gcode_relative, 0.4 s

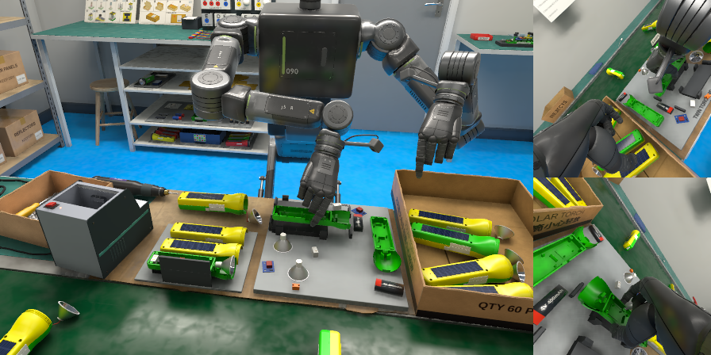R 518 39 810, -1 -24 -97, 100 -5 0, 22, tips 15 22 124, 16 71 126, 7 45 62, -10 43 56, -22 42 51. L 458 271 919, 0 0 -100, -91 42 -1, 39, tips 15 -10 124, 15 -83 125, 6 -44 74, -10 -40 66, -22 -39 60. Camera 1252 2 1322, -86 -9 -50, -10 99 1

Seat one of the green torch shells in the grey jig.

T1 G91 G1 X-0.7 Y-0.6 Z-3.3 A0.4 B-0.1 C-0.5 S6.4
T2 G91 G1 X0.0 Y0.0 Z0.0 A0.0 B0.0 C0.0 S38.5
